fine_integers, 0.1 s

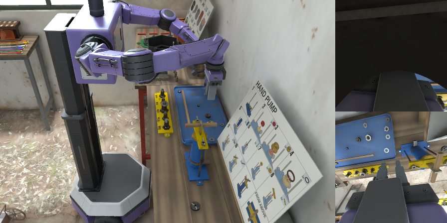R 525 -243 272, 0 0 -100, 9 -100 0, 24. L 582 142 16, 0 0 -100, -17 -99 0, 27. Base. Camera 339 -1198 931, 1 79 -62, 100 0 2
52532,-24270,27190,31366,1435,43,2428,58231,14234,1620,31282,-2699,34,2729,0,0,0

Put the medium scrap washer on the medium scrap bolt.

52555,-24272,27200,31368,1434,42,2428,57887,14187,2010,31279,-2688,49,0,14,0,2
